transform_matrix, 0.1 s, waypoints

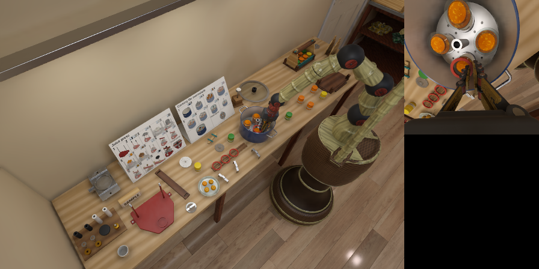R 440 268 106, 9 8 -99, -76 -64 -12, 7. Base. Camera 13 1244 1435, 41 -40 -82, -70 -72 0
matrix: 0.643 -0.760 0.092 0.440 -0.766 -0.638 0.082 0.268 -0.004 -0.123 -0.992 0.106; gripper: 0.007
base: 0.000 0.000 0.000

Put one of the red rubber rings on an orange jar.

matrix: 0.643 -0.760 0.092 0.441 -0.766 -0.638 0.082 0.267 -0.004 -0.123 -0.992 0.103; gripper: 0.000
